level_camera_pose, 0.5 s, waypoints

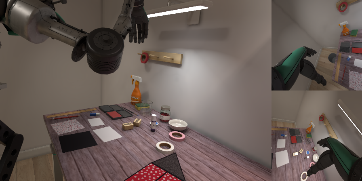R -8 -19 815, 0 100 0, 21 0 98, 96, tips 15 -12 123, 21 106 124, 4 106 125, -13 107 122, -28 104 102. L -417 -17 1035, 0 100 0, -21 0 -98, 96, tips 15 12 123, 21 -106 124, 4 -106 125, -13 -107 122, -28 -104 102. Camera 449, 1 25 97, 100 -5 0
R498495454500600500521500598096t500500500i500500500m500500500r500500500l500500500 L396496509500600500479500402096t500500500i500500500m500500500r500500500l500500500

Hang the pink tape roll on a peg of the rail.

R498510454500600500521500598096 L396511509500600500479500402096
